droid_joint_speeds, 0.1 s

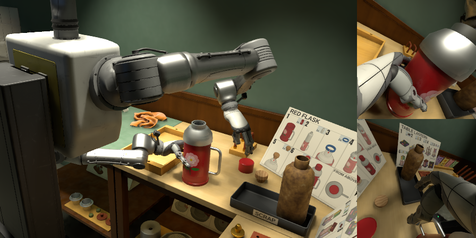R joints 89 36 -110 68 -87 93 -9, 636 -236 187, 13 -8 -99, -52 -85 0, 85, tips 10 0 134, 26 101 136, 7 102 135, -11 43 71. L joints 6 14 -47 94 -19 -17 111, 549 -73 101, 19 -92 -34, -98 -20 0, 104, tips 9 11 132, 26 -111 134, 7 -111 136, -10 -109 132. Torso joints 848. Base. Camera -387 -760 752, 71 59 -38, 65 -76 3

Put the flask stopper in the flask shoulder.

[-0.02, 0.14, -0.24, 0.37, -0.91, -0.81, -0.79, 0.17, 0.000, 0.000, 0.000, 0.000, 0.000, 0.000, 0.000, 0.000, 0.000, 0.000, 0.000, 0.000, 0.00, 0.00, 0.00, 0.00, 0.00, 0.00, 0.00, 0.12, 0.000, 0.000, 0.000, 0.000, 0.000, 0.000, 0.000, 0.000, 0.000, 0.000, 0.000, 0.000, 0.000, 0.000, 0.000, 0.00]
